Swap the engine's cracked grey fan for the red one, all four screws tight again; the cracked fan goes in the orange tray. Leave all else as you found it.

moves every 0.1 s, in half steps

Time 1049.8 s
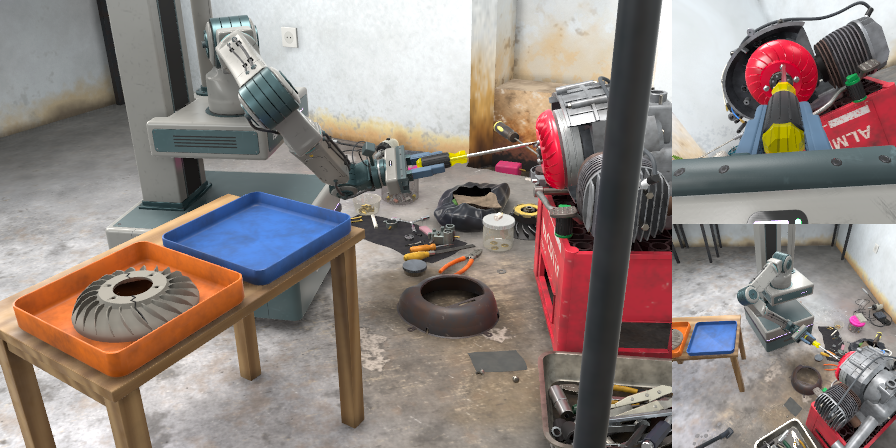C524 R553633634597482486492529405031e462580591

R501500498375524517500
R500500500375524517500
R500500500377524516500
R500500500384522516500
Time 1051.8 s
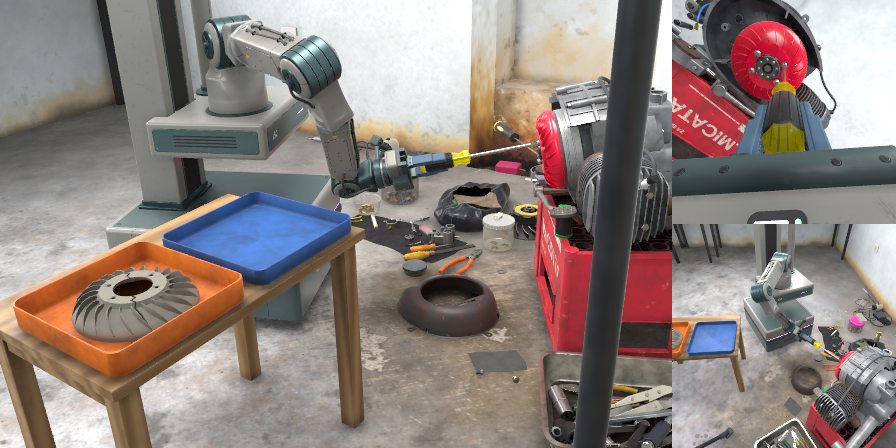C524 R555633634597482486477422442031e483567600

R502500501545490494500e469516484
R503502502591482487500
R502502504616478484500
R504500505616478484500
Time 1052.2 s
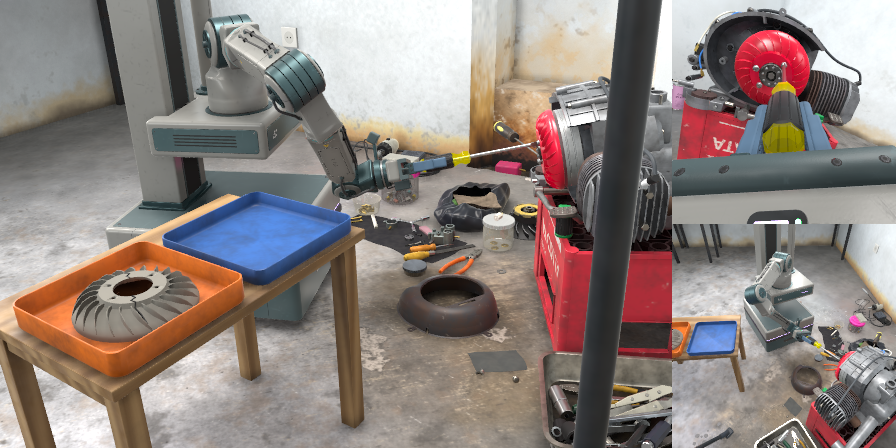C524 R555634634597482486481471406031e475573595

R502498504616478484500
R502498504616478484500e436544481
R502498504616478484500
R502496504616478484500
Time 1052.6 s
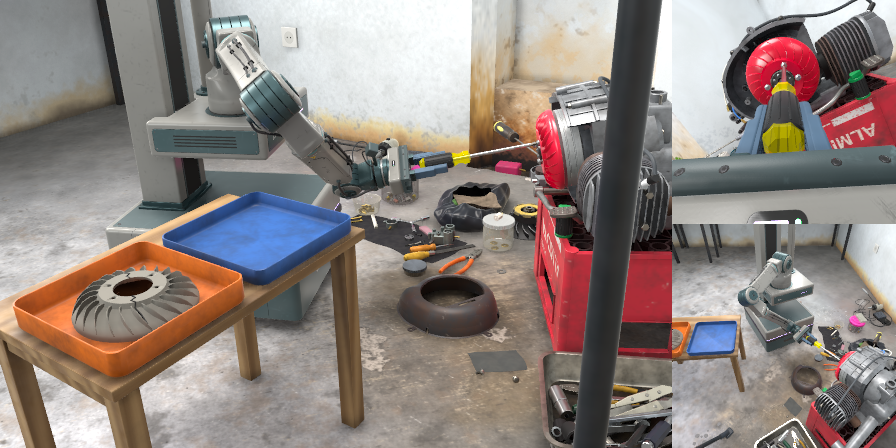C524 R555634635597482486497550413031e463581592

R502496504616478484500
R500494503616478484500
R500494503615478483500
R500494500609478483500
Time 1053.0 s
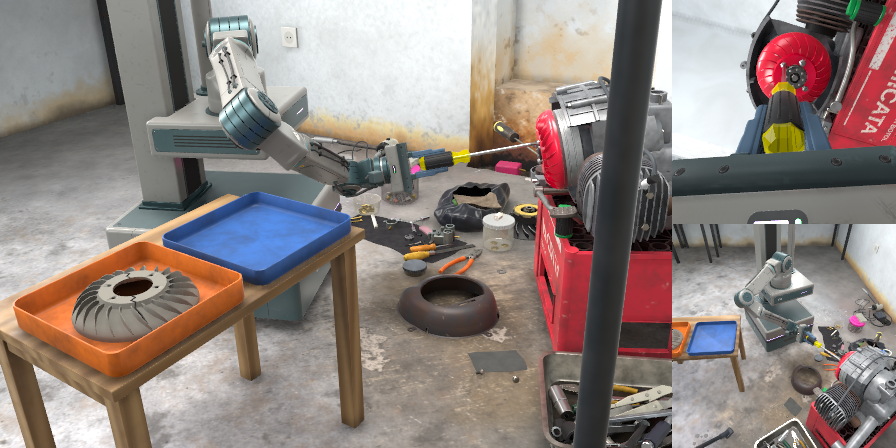C524 R555633636597483486514596477031e452589590

R500496500581484487500
R500496500550490491500
R500498500532494495500
R500498500528494494500e483516502
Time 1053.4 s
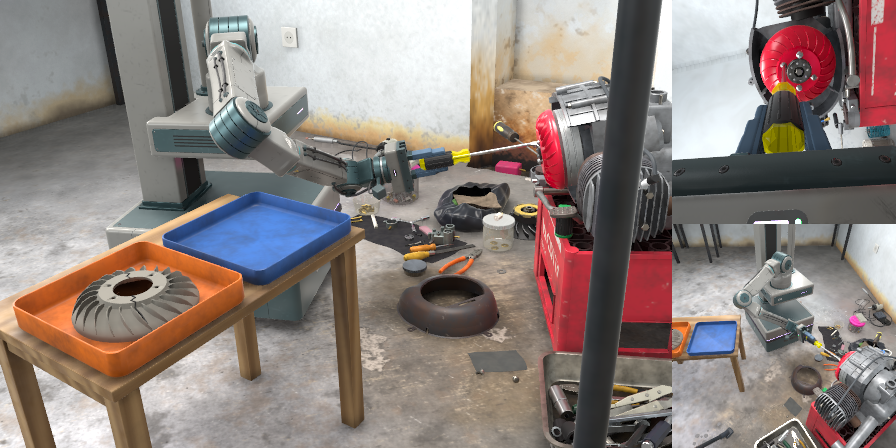C524 R555633636598483486519597514031e447593591

R500498500526494495500
R500498500526494495500
R500498500526494495500
R500498500528494494500
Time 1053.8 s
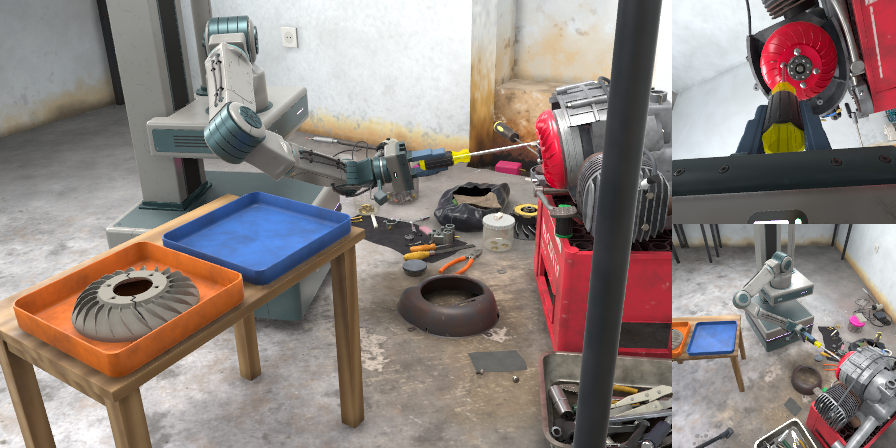C524 R555633635598483486521592532031e444596591

R500496500528494494500
R500496500526494495500
R500496500526494495500
R500498500528494494500
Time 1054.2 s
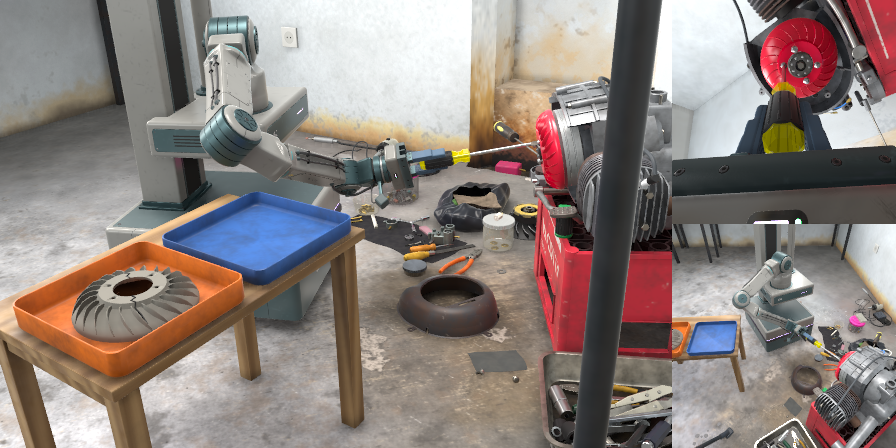C524 R555632635598483486522584549031e442597591

R500498500522496494500
R500500500497500500500
hold
R500500500
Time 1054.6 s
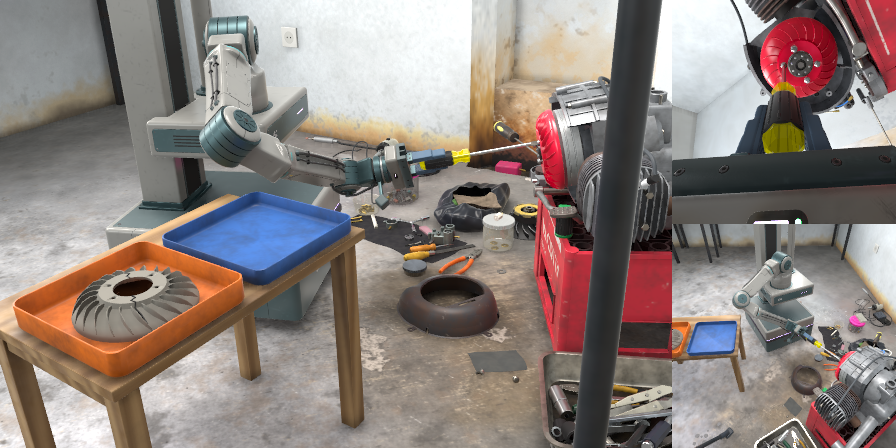C524 R555632635598483486522584550031e441598591

hold
hold
R486502502
R477506507494502501500
R483512522462508503500
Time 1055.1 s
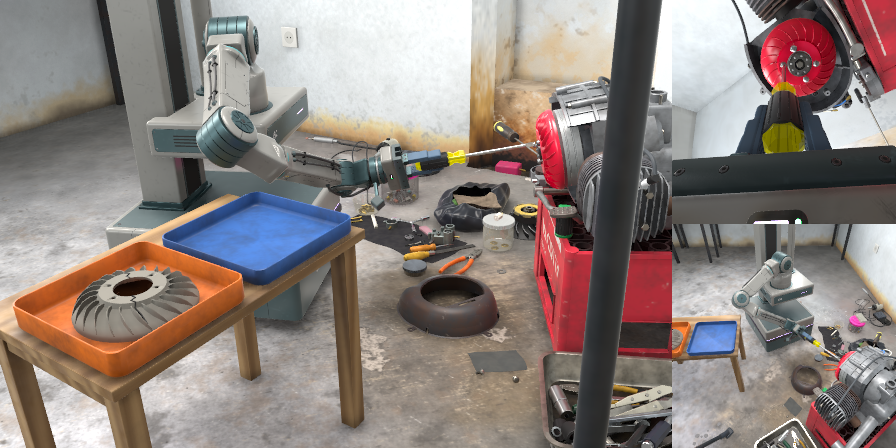C524 R552633636598483486522584549031e440598591

R501518538425514508500
R514526554406518510500
R516528561402518512500
R512524553402520512500
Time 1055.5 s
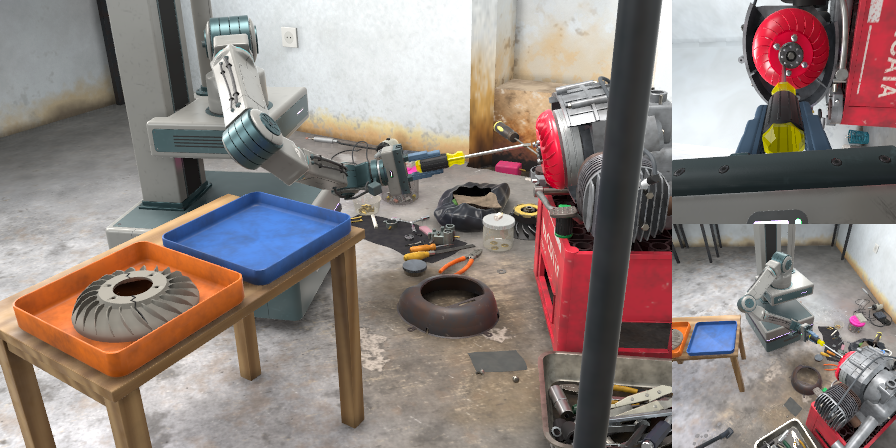C524 R554638647597481486516597484031e452600594

R509516535408518514500
R506506515440512509500
R505500504
hold
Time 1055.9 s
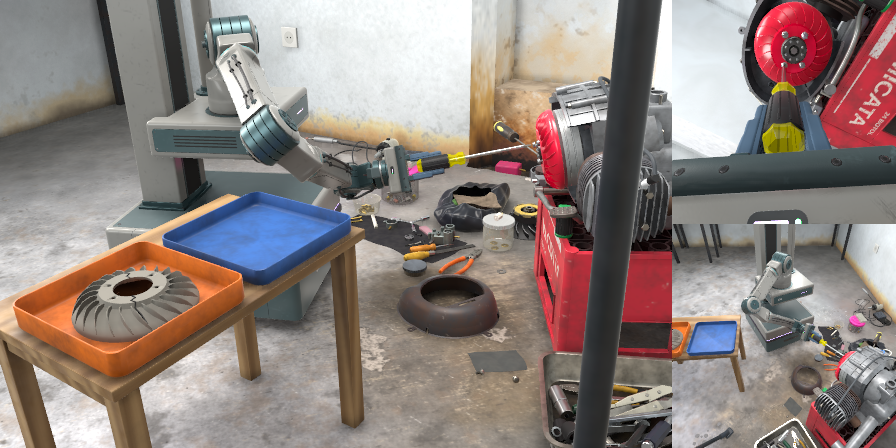C524 R555640650597482486509586450031e460599596

R502500501500500500500
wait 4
R503498500
R504498501
R506498499
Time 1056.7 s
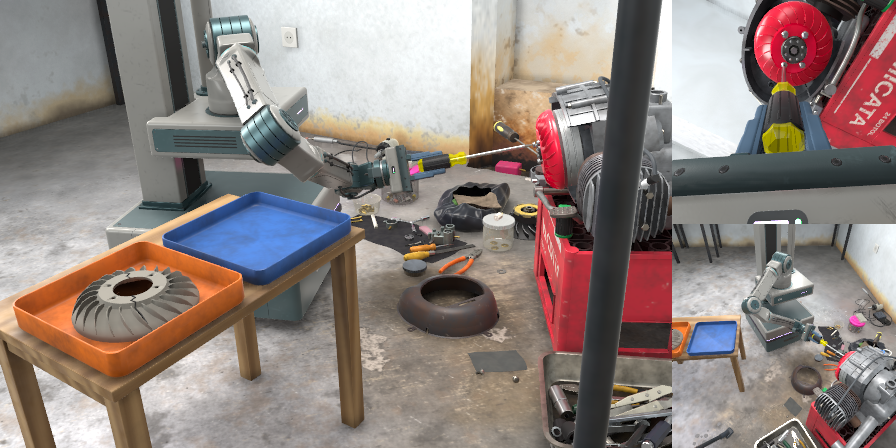C524 R556640650597482486509586450031e461599596

R506498499
R508498499
R500500500
hold
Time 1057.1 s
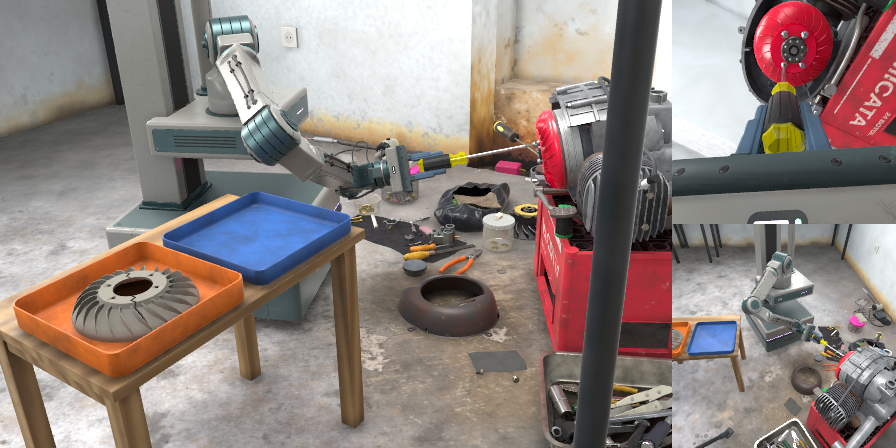C524 R556640650597482486509586450031e461600596

hold
hold
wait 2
R499498502455508506500
R499498502419516510500
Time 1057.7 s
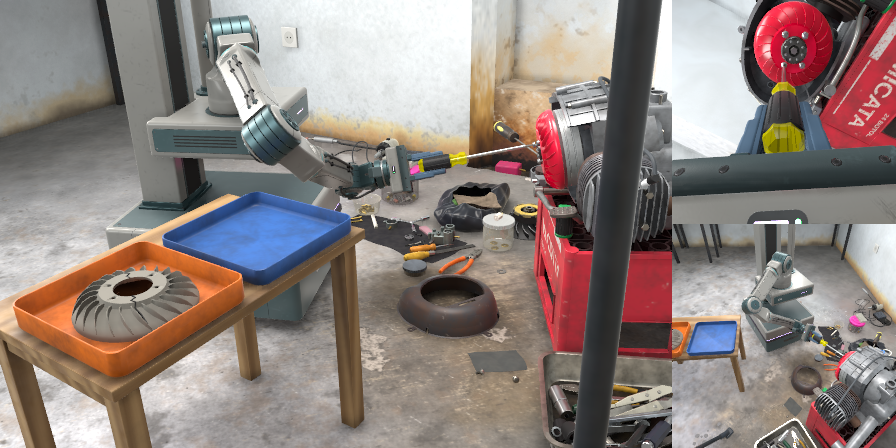C524 R556640650597482486507581442031e462599596

R502498501433514508500
R504498498472506504500
R504500498
R504502498500500500500
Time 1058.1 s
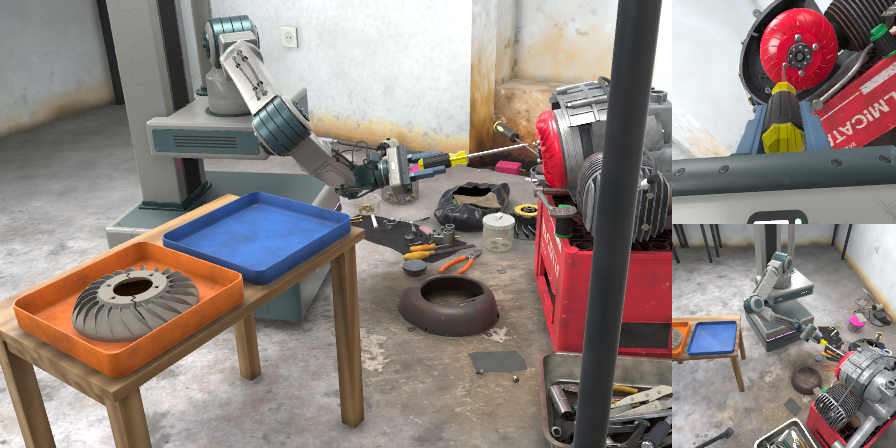C524 R556639650597482486500560420031e467595596

hold
R502502497
R502502497
R502504497
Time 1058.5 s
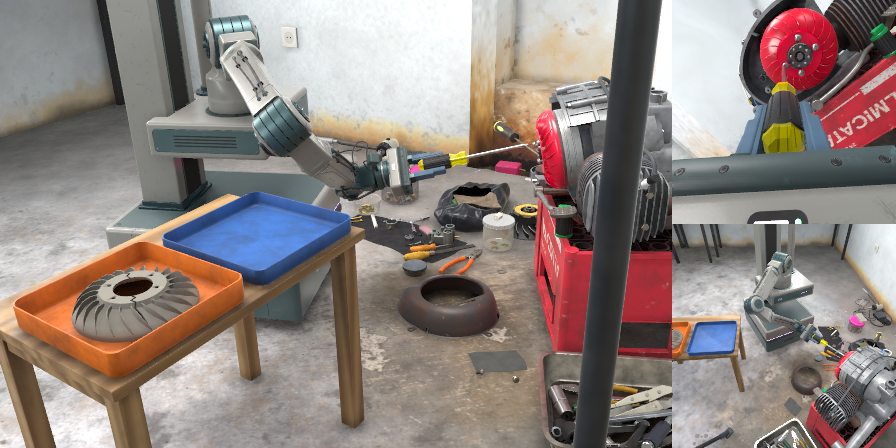C524 R556640650597481486501560420031e467596596

R502504497
R504504495
R504504495
hold
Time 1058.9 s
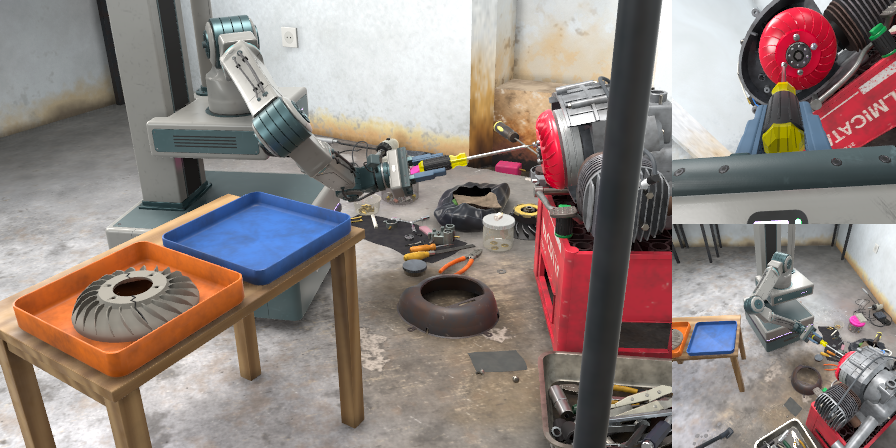C524 R556641649597481486501560420031e467596597

R506498499
R506494502
R506494502
hold
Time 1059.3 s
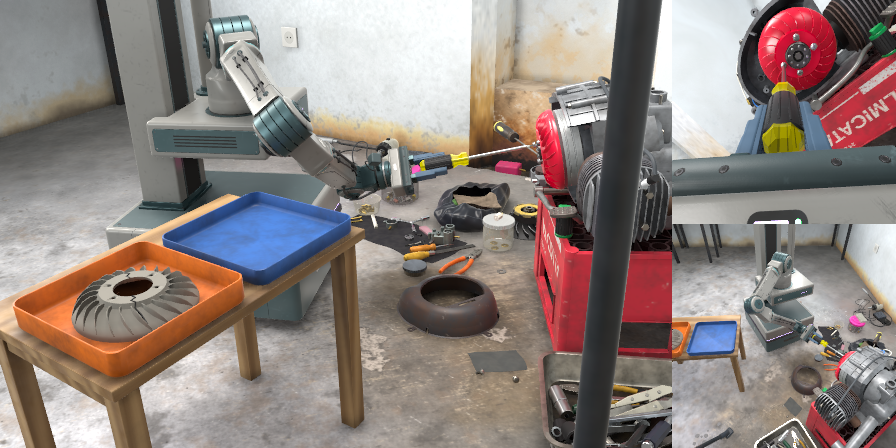C524 R557640649597482486500560420031e467596597

hold
R502496501543492493500
R502494501587484486500
R502494501612478483500e464526497
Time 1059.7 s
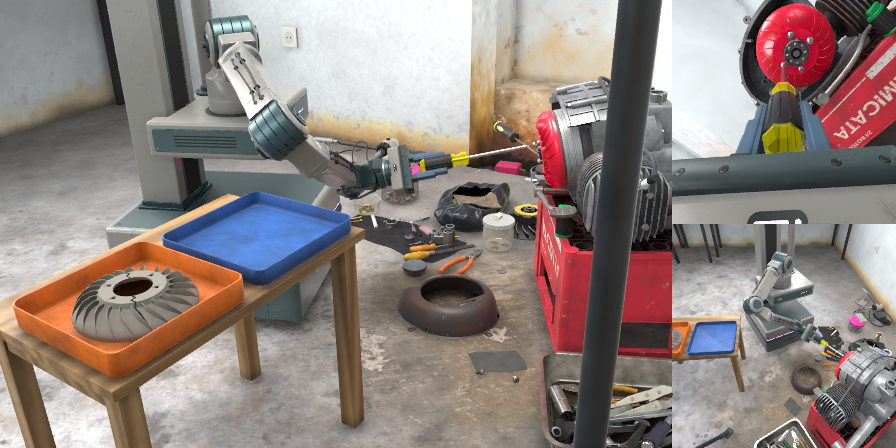C524 R557640650597482486506580440031e464598596

R502492501612478483500e476516499
R502492501612478483500e496502499
R501492498613478482500e496502499
R500494497615478483500e498498499
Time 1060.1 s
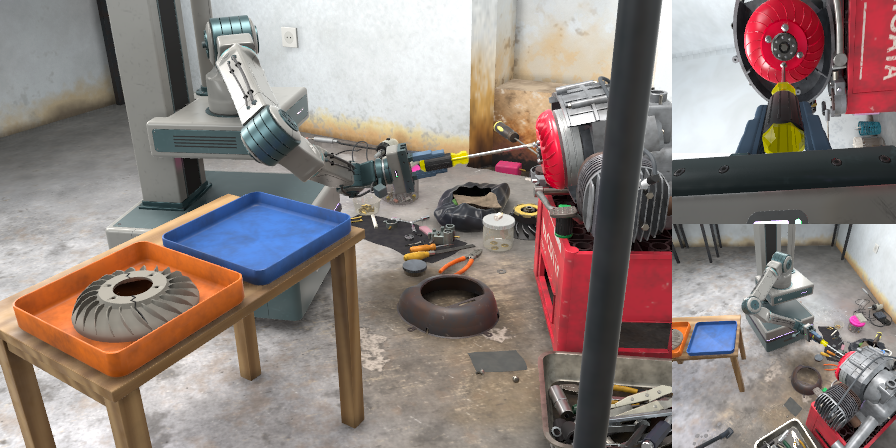C524 R557639650597482486520597515031e461600596

R501494496606480484500
R501494498570488488500
R501496498
R494498501
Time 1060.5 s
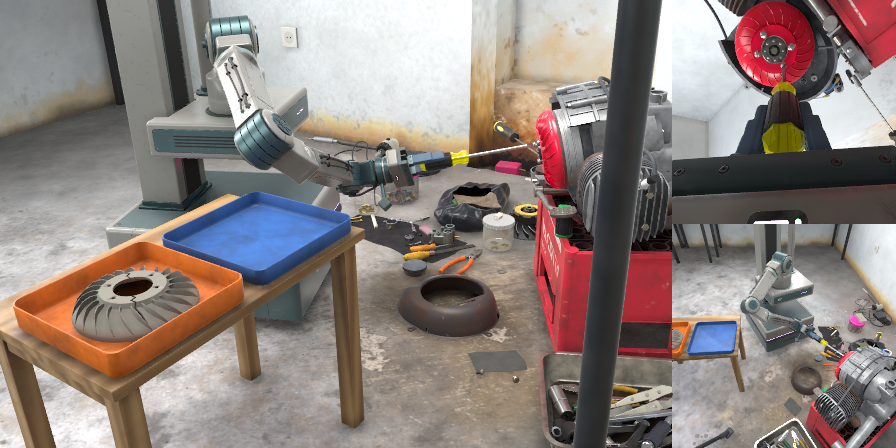C524 R556638650597483486523575562031e457602595

R486502502493502499500
R488504503456508504500
R495504504416516511500
R500504503393520513500
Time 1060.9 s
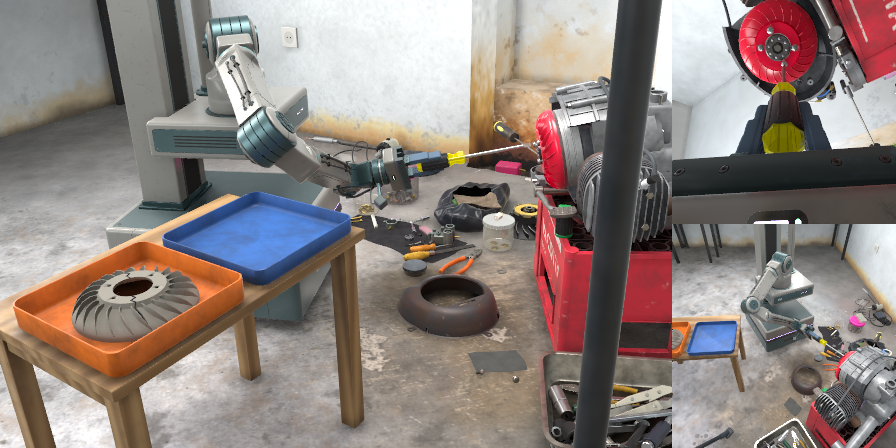C524 R555639650597482486522590537031e460599595

R502504501389522515500
R503504500389522515500e563460511
R502504501389522515500
R501504498389522515500e550470514
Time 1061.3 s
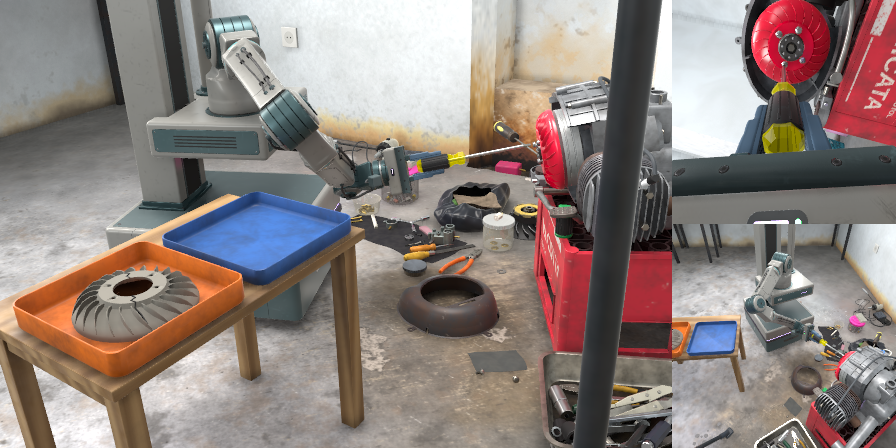C524 R555640650597481486514594470031e472592597

R501504498389524515500
R501504496388524517500
R501502496388522517500
R499502494390522518500e551462522
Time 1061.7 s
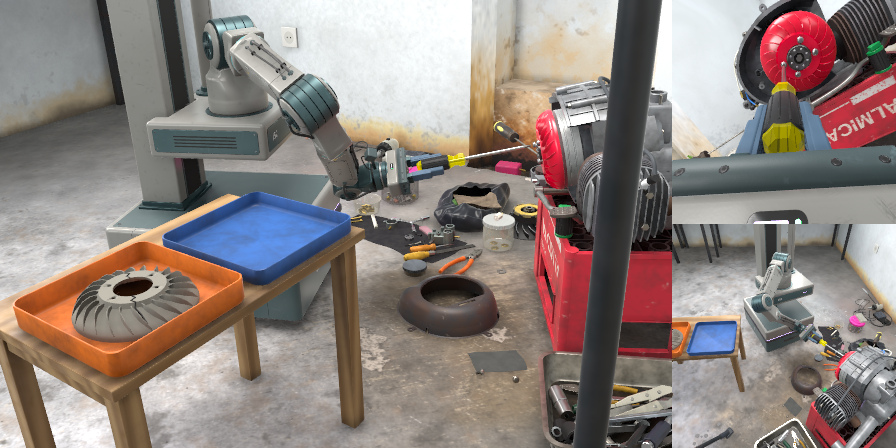C524 R555640649597481486494537407031e483585601

R499500494389522515500e526482512
R499498494389522515500e508492503
R499498494397520516500e503496502
R498498499431512510500
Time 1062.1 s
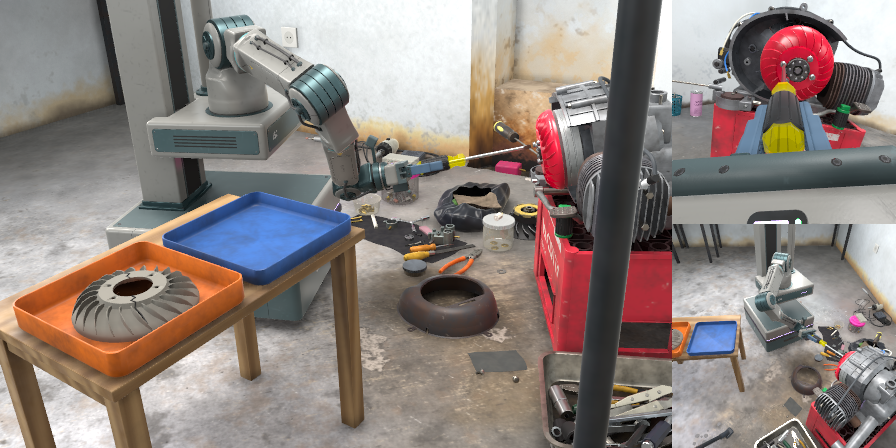C524 R555640648597482485479463409031e486582603

hold
hold
hold
R503498500
R504498501
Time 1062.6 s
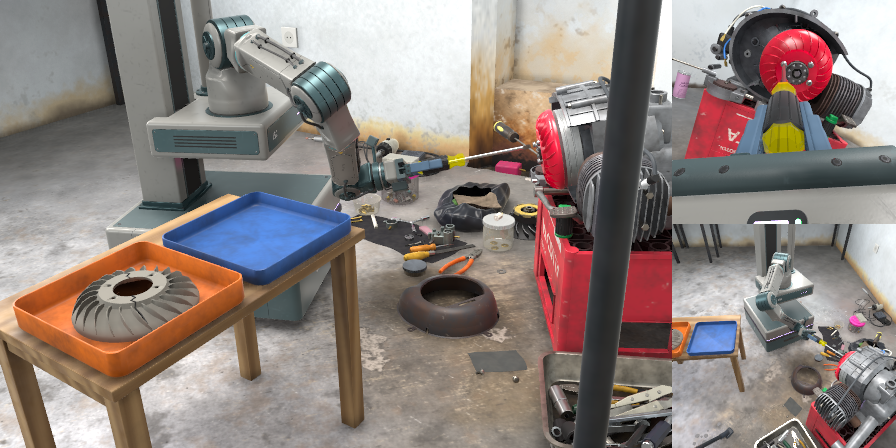C524 R555640648597482486479452415031e487581603

R507496501
R507496501
R507496498
R506498499
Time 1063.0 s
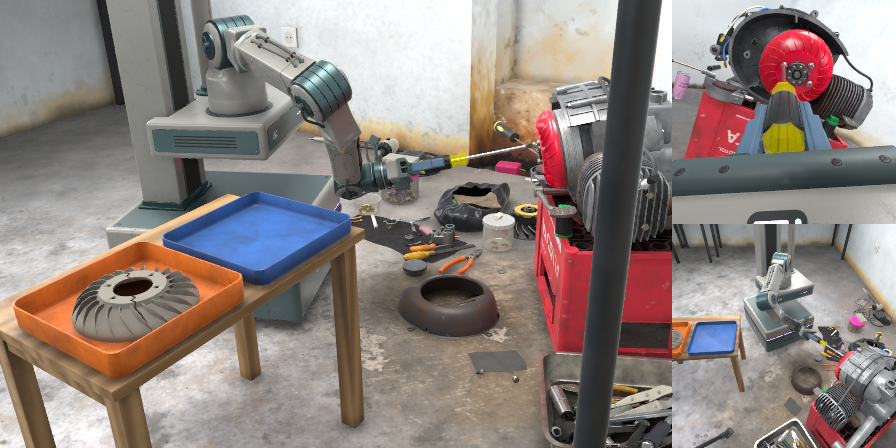C524 R556640648597482486479452415031e488581603

R500500500
hold
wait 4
R498496496455510506500e500498500
R496494495420516511500e500490497
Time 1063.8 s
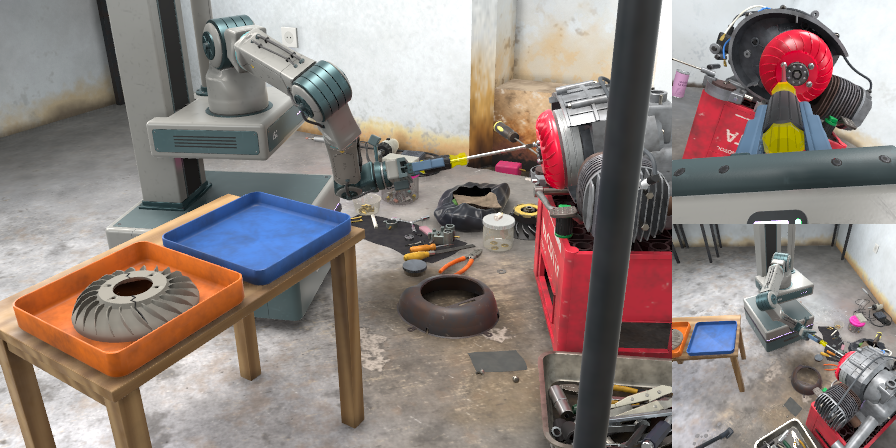C524 R556640648597482486478444420031e488580603

R499494494431512510500e492494494
R503498500e485506491
hold
R503500502
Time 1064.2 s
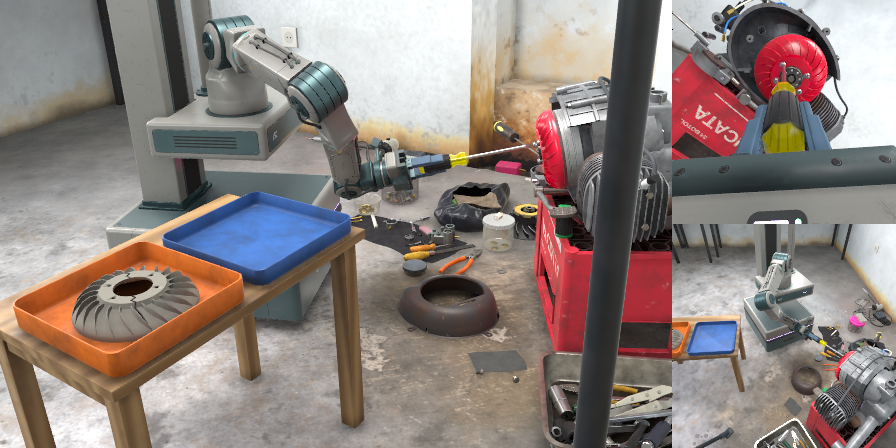C524 R556639648597482486477422442031e486581602

R503500502
hold
R505502504
R505502504
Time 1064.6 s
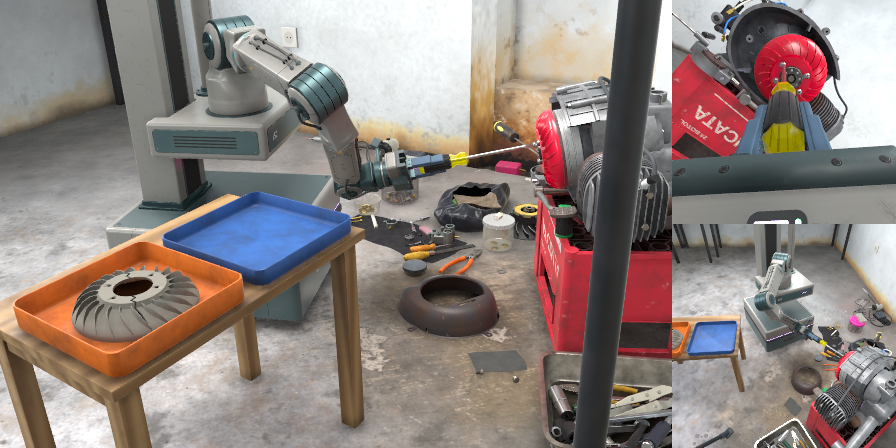C524 R556639648597481485476422442031e486581602

R504502505
R503500502
R502502504
R502502504
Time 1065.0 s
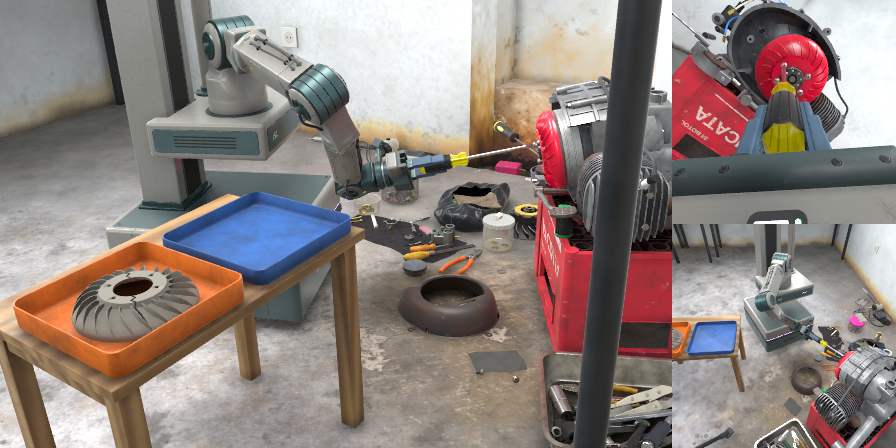C524 R556640649597481485476422442031e486582603

R503498500
R505496496
R504496495
R502498497
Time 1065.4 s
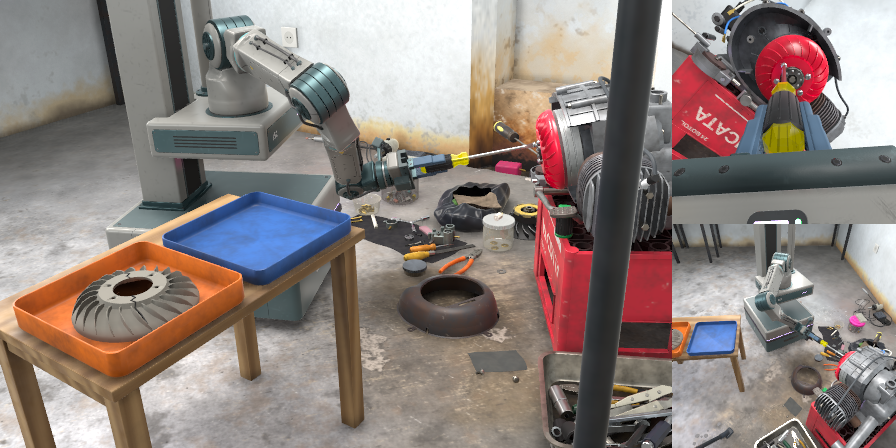C524 R557639648597482485477422442031e486581603

R504498498500500500500
R503498500
hold
R503498500522496497500
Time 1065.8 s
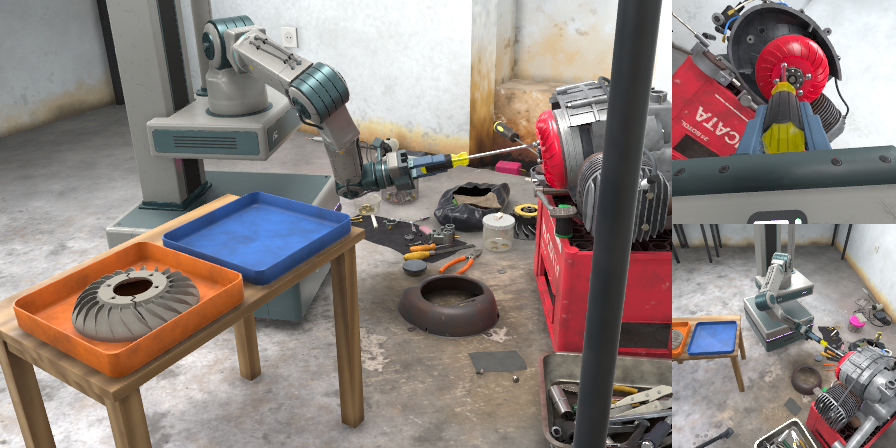C524 R557639648597482485477422442031e486581603

R503500500563488491500
R503502500598480485500
R503502502612478483500e437546477
R503500502612480483500
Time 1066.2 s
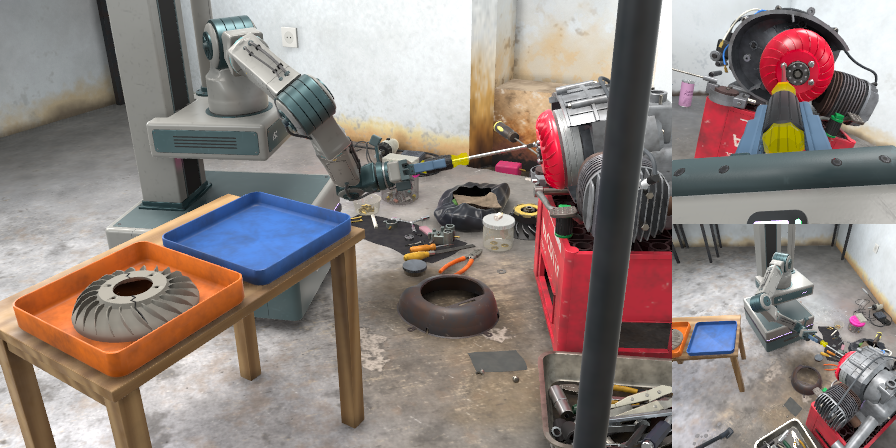C524 R557640648597481486480468407031e478587599

R502498504611480485500
R503498502611480485500
R502498504612478483500
R503498502612478483500e442548496
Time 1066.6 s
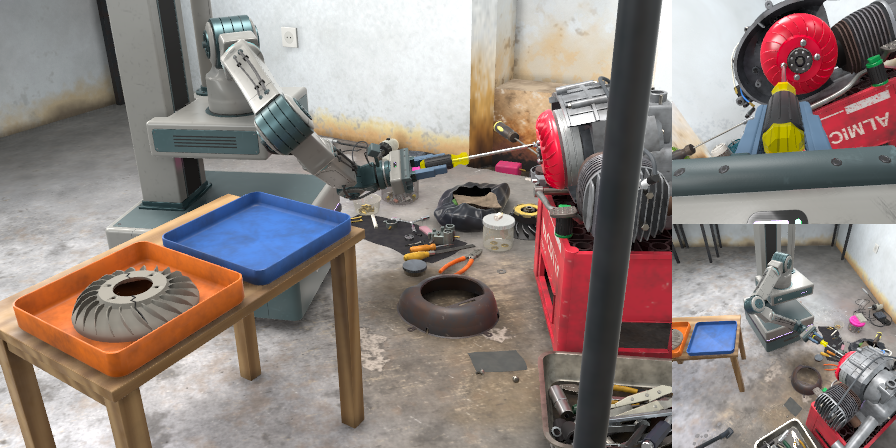C524 R557640649597482486495544410031e467596596

R502496501612478483500e457534497
R502494501611478485500e476518499
R502494501611480485500e498500499
R502494501612480483500e497502500
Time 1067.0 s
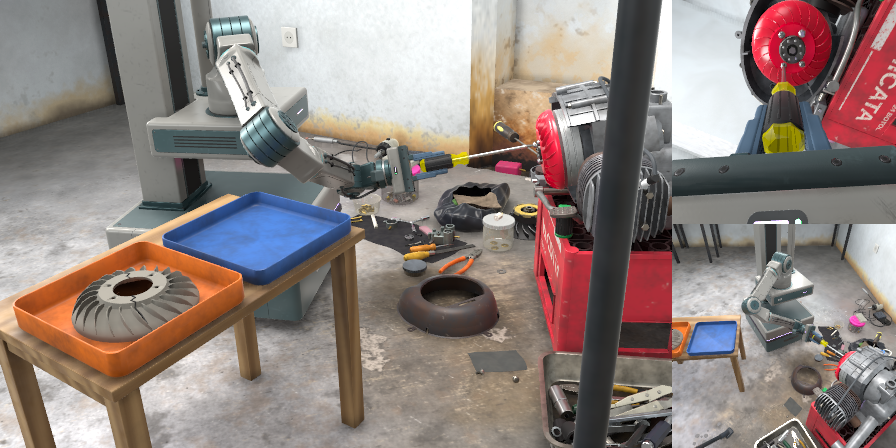C524 R557639650597482486513594467031e461600596

R501494498612480483500e503496500
R501494498612478483500e498498499
R501496496612478483500e498498499
R501496498589484486500
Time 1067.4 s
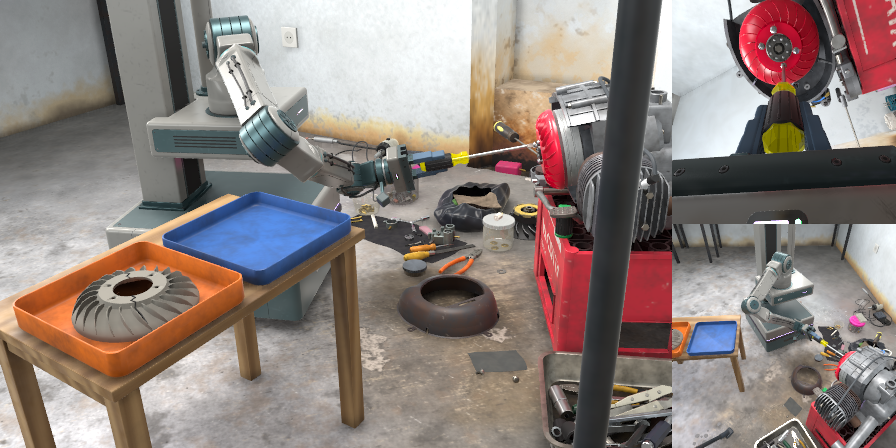C524 R557639649597482486522587544031e460600596

R501498498546492493500
R497498500
R490500500501500498500
R487502500475506503500
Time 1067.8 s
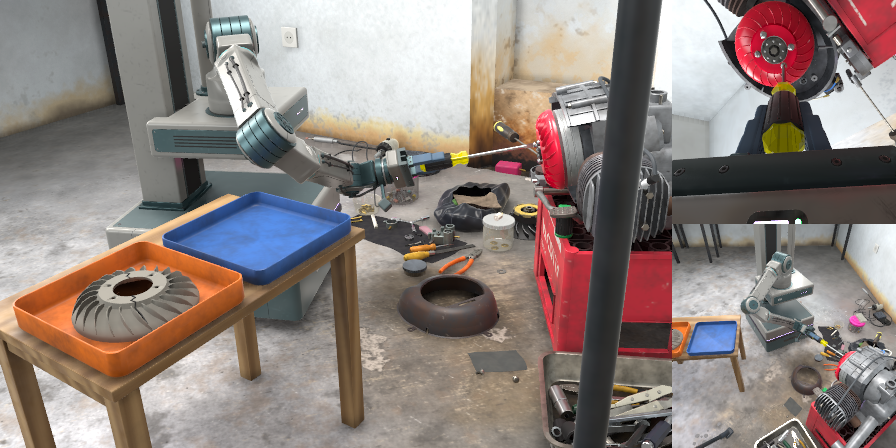C524 R556639649597482486523575562031e458601595

R491504498427516509500
R500502500391522514500
R501502498378524517500
R501502498377524518500
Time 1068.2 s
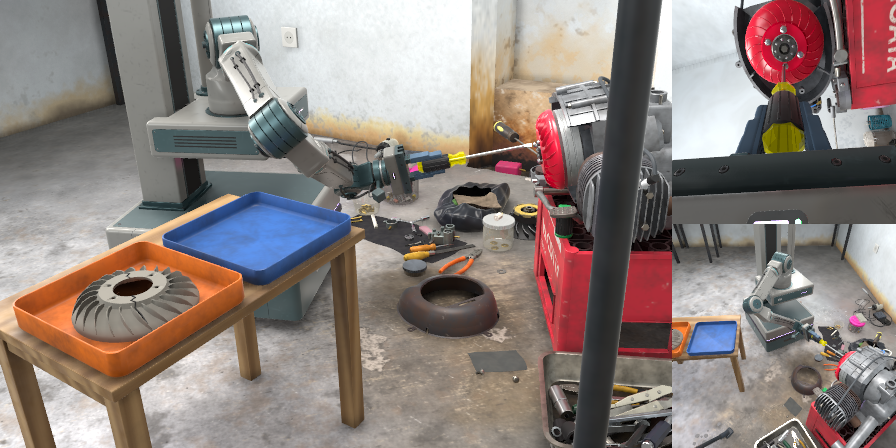C524 R555639649597481486519598503031e466595596

R501502498376524520500
R503502500377524518500e556464516
R502502497377524518500
R501504498375524517500
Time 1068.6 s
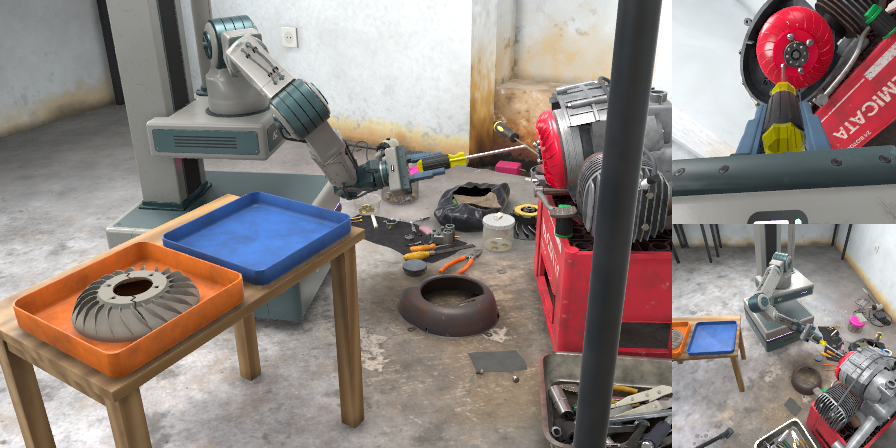C524 R555640649597482486501566425031e478587599

R501500498375524517500
R501500498375526517500e559466531
R501500498377526518500e535480520
R501500498377524518500e511492506
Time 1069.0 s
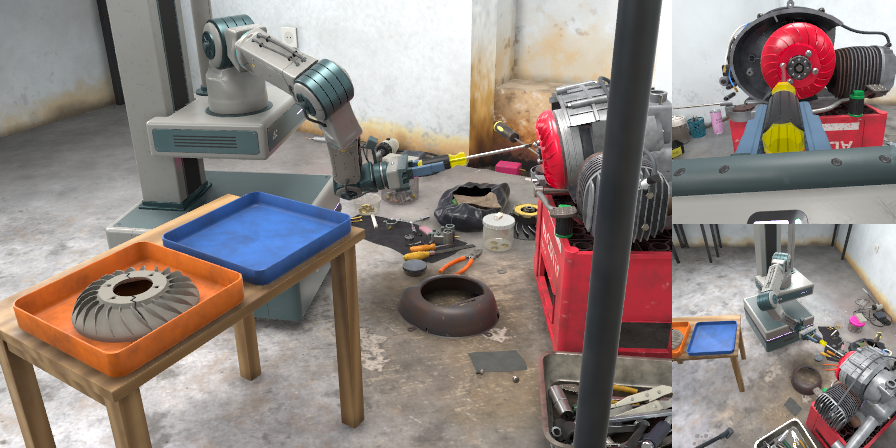C524 R555640648597481486483485403031e489580604

R500500500377524518500e502500501
R502498501395520515500e500500500
R504500501434512510500e502500501
R504500498469506504500
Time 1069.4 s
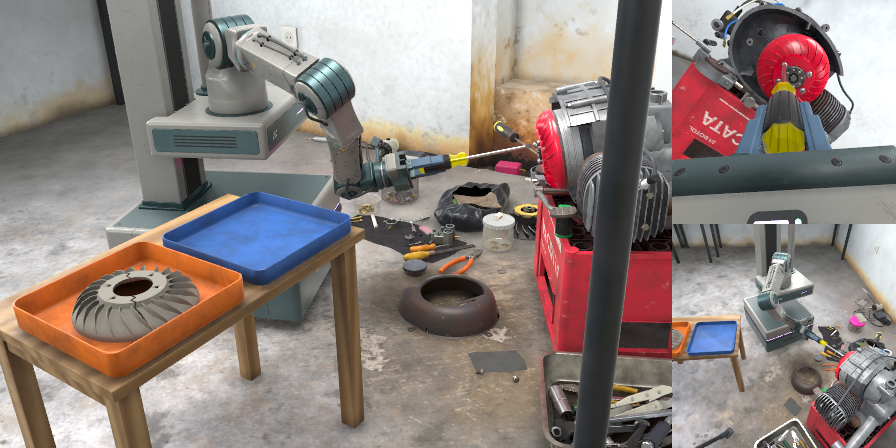C524 R556640648597482485477425438031e489580605

R502498497
R501496496
hold
R501496496
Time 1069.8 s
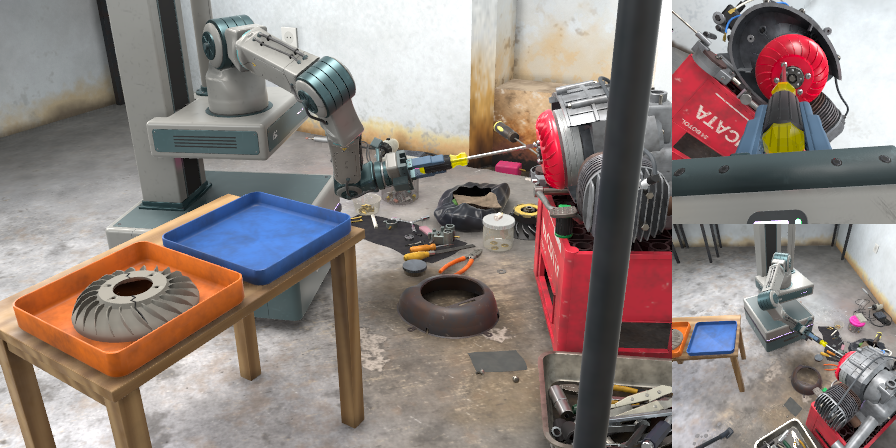C524 R556640648597482486477422442031e490579605

R501496496
R499496494
R499496494
R500496497
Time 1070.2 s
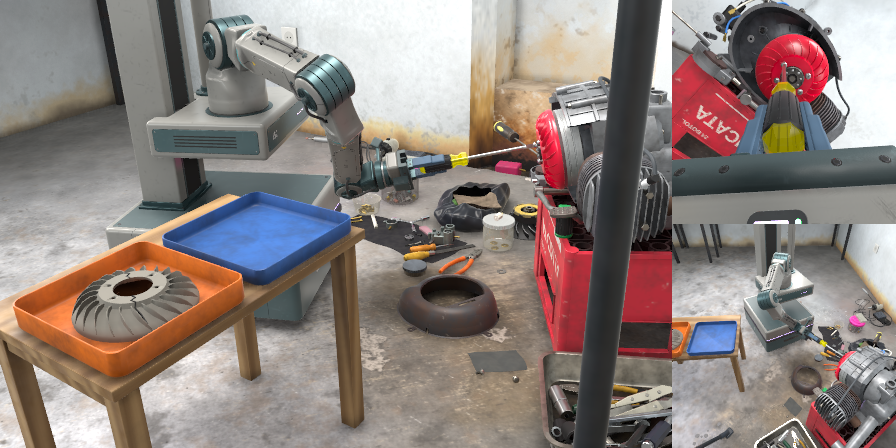C524 R556639647598482487478422442031e489578604

R506498502
R508500503
hold
hold
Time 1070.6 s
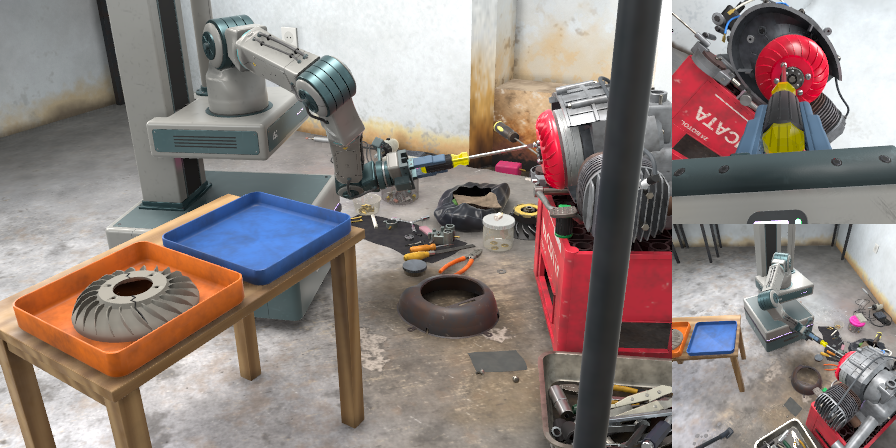C524 R557639648597482486477422442031e490579605

hold
R502500501543494493500
R503502502585484488500e450536474
R503502502609480483500
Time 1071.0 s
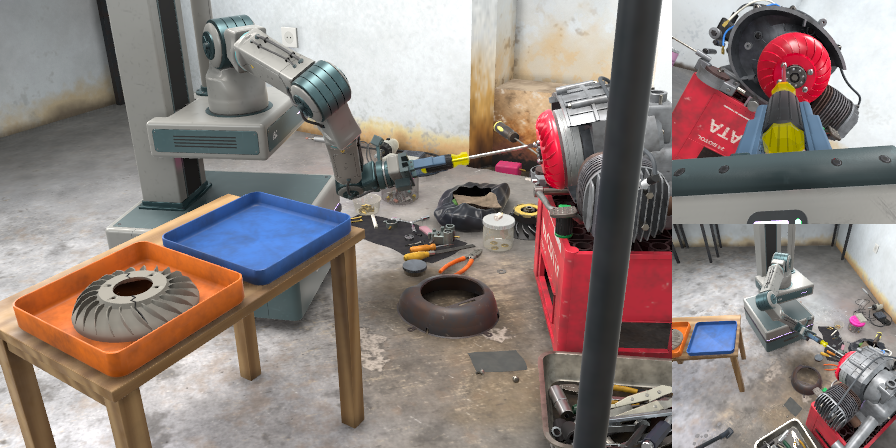C524 R557640648597482486478442422031e485582602

R502500504612480483500
R502498504612480483500
R502498504612480483500
R502498504612480483500e440548486
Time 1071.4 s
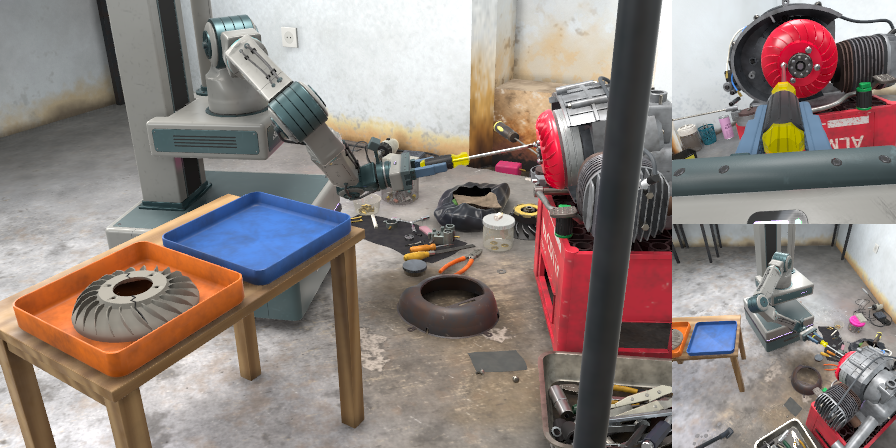C524 R557640649597482486489516402031e474590598

R502496504612480483500
R502496501612480483500
R502494501612480483500
R502494501610480482500e471524498
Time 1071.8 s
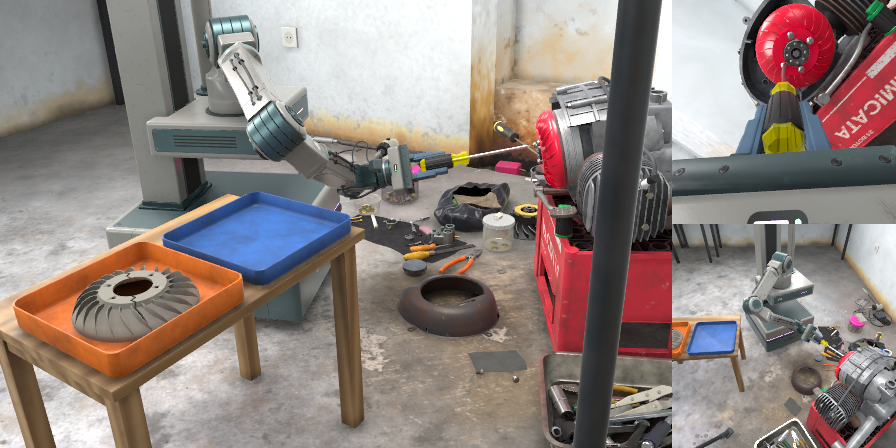C524 R557640650597482486506581442031e463599596

R502494501610480482500e486512499
R501494498610480482500e497504500
R501494498612480483500e498498499
R500494497612480483500e496502499
